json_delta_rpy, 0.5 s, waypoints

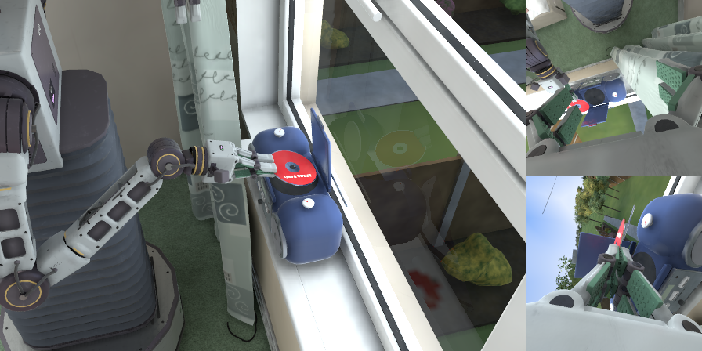R 553 -252 253, 95 -2 -30, -30 1 -96, 1. L 430 -3 529, 0 0 -100, 0 100 0, 112. Camera 340 -1112 1101, 16 69 -70, 97 -24 -1

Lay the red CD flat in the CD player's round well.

{"right": {"position": {"x": 22.0, "y": 58.5, "z": -41.1}, "rotation": {"roll": 0.1, "pitch": 2.0, "yaw": 1.0}, "grip": 0.00}, "left": {"position": {"x": 0.1, "y": 0.5, "z": 0.0}}}
